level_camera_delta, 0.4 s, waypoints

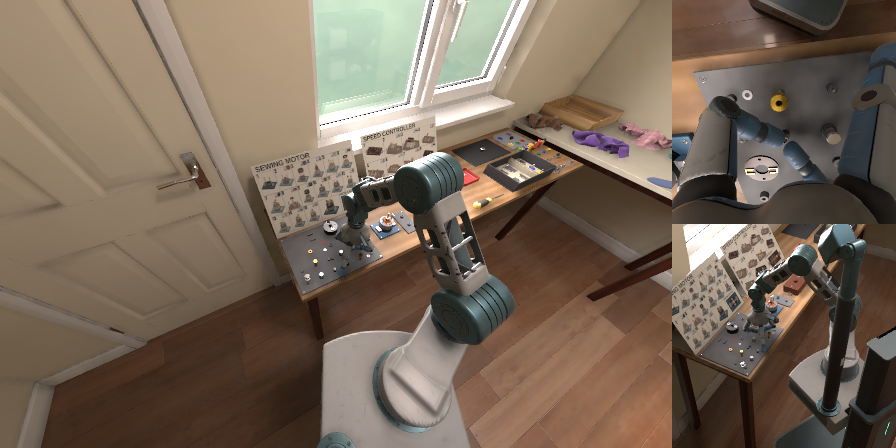R 70 749 497, 0 100 0, -91 0 41, 6, tips 0 -12 128, 124 0 138, 0 13 128, -124 0 138. Base. Head -1 50. Camera 1496, 0 77 64, 100 0 0

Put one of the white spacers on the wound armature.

R500499500500500500494t500503499i500500500m500496499r500500500 B500500500
